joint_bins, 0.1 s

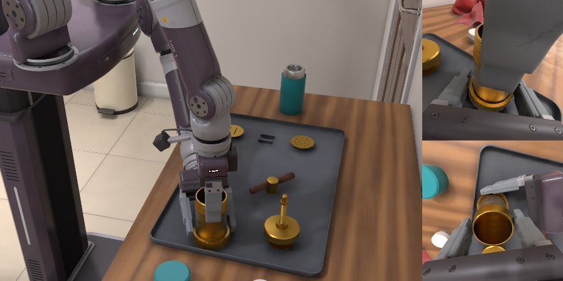R joints 20 39 28 87 0 26 -40, 446 -329 99, 0 0 -100, -34 94 0, 71. L joints -48 75 41 35 155 40 13, 445 -326 33, 39 -83 -40, -91 -42 0, 73. Torso joints 798. Base. Camera 643 -1090 749, -21 81 -55, 97 25 0

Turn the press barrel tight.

128 128 128 128 128 128 128 192 128 128 128 128 128 128 128 172 128 128 128 128
